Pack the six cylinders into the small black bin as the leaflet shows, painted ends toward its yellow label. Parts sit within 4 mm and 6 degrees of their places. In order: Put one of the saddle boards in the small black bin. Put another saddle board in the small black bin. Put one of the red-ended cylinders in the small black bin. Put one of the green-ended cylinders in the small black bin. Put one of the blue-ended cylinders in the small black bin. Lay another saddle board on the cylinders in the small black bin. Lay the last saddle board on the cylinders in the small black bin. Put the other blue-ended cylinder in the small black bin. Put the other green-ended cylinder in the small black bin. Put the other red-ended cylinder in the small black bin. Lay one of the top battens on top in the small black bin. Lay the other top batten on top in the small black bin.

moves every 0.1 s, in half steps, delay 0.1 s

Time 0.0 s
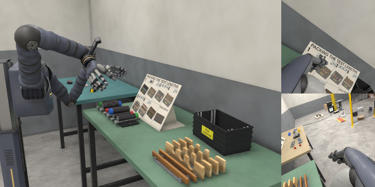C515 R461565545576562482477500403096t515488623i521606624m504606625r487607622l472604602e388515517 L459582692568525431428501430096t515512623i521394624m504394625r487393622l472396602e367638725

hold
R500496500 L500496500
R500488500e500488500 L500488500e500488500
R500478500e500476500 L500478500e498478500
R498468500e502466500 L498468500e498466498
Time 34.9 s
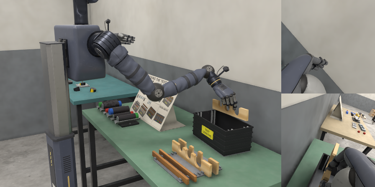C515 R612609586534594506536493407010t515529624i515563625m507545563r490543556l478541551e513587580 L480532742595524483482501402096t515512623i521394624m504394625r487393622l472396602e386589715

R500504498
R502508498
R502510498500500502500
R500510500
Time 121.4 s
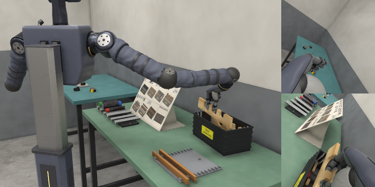C515 R586609588497600507465493594010t515529624i515563625m507545563r490543556l478541551e524561543 L362532723584524549550501413096t515512623i521394624m504394625r487393622l472396602e308588642

hold
hold
hold
hold
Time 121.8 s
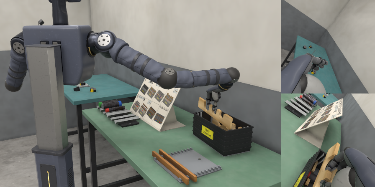C515 R586608588498600507465493594010t515529624i515563625m507545563r490543556l478541551e524561543 L362532723584524549550501413096t515512623i521394624m504394625r487393622l472396602e308588642

Rt502516495i502486496
hold
hold
R500500502
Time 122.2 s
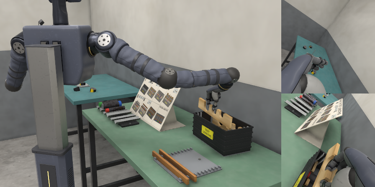C515 R586609588497600507465493594010t515530624i515564625m507545563r490543556l478541551e524561543 L362532724584524549550501413096t515512623i521394624m504394625r487393622l472396602e308588642

R501504504498500498500
R503506505
R504506507496500499500
R503508505
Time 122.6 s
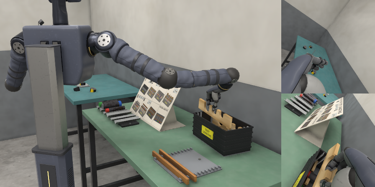C515 R587610589498600505465494594010t515530624i515564625m507545563r490543556l478541551e525561544 L362532724584524549550501413096t515512623i521394624m504394625r487393622l472396602e308588642

R500510502
R500512500
R500512500
R502510498
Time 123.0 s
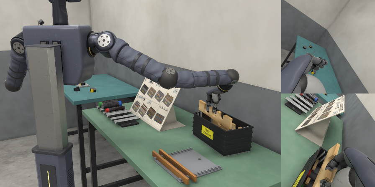C515 R587612589498600504465496594010t515530624i515564625m507545563r490543556l478541551e525561545 L362532723584524549550501413096t515512623i521394624m504394625r487393622l472396602e308588642

R502508491
R500506492
R500506498496500499500
R498510502493500497500
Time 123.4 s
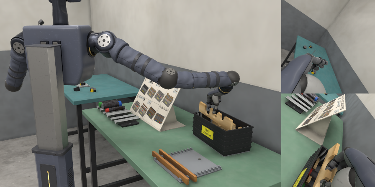C515 R587614588498600504465496594009t515530624i515564626m507545563r490543556l478541551e525562546 L362532724584524549550501413096t515512623i521394624m504394625r487393622l472396602e308588642

R498510502493500497500
R498508502494500499500
R498508502493500497500
R498510502
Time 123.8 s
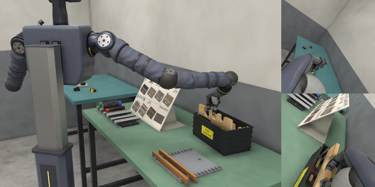C515 R587616589500600498465502594009t515530624i515564626m507545563r490543556l478541551e525562546 L362532724584524549550501413096t515512623i521394624m504394625r487393622l472396602e308588642

R498514502
R498510502
R498504502
hold
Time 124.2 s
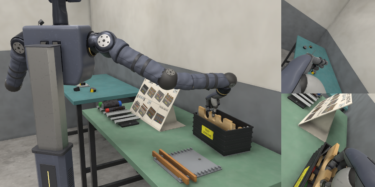C515 R587618589501600498465502594009t515530624i515564626m507545563r490543556l478541551e525563546 L362532724584524549550501413096t515512623i521394624m504394625r487393622l472396602e308588642

hold
R500512500
R500526502
R500548502
